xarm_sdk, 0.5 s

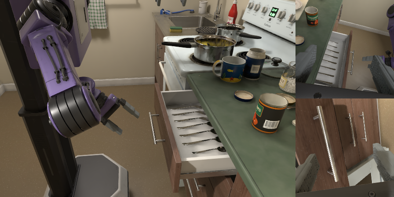R 279 -206 824, 72 -17 -67, -68 0 -73, 94. L 482 57 1223, 4 -89 -46, -100 -6 3, 94. Camera 296 -871 1343, 8 85 -52, 100 -10 0
right.set_servo_cartesian([279.4, -206.3, 824.4, -132.5, -6.5, -97.1])
right.set_gripper_position(849)
left.set_servo_cartesian([481.8, 57.1, 1222.7, 176.1, -62.5, -83.3])
left.set_gripper_position(850)

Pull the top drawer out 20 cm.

finish()
